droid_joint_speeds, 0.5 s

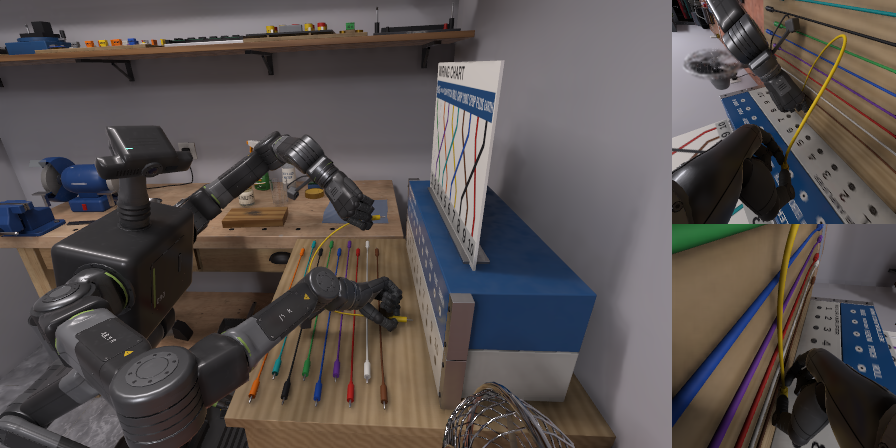R joints 109 36 -96 99 47 -39 -11, 680 -73 3, 79 -17 -59, 21 98 0, 6, tips 17 33 106, 18 62 108, 6 44 67, -10 41 60, -22 41 54. L joints 138 32 -98 97 84 -60 -34, 621 86 175, 77 32 -56, -17 94 30, 1, tips 17 -35 106, 18 -57 109, 6 -45 62, -10 -43 55, -22 -42 50. Torso joints 138. Base. Camera 612 -694 513, -9 91 -41, 100 8 -4

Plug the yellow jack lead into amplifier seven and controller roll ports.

[-0.01, 0.00, 0.00, 0.01, -0.01, 0.00, 0.01, 1.00, 0.002, 0.015, -0.006, 0.004, -0.022, -0.010, 0.000, -0.002, 0.011, 0.000, -0.003, 0.009, 0.001, -0.002, 0.009, 0.00, 0.00, 0.00, 0.00, 0.00, 0.00, 0.00, 1.00, 0.000, 0.000, 0.000, 0.000, 0.000, 0.000, 0.000, 0.000, 0.000, 0.000, 0.000, 0.000, 0.000, 0.000, 0.000, 0.000, 0.000, 0.000, 0.000]
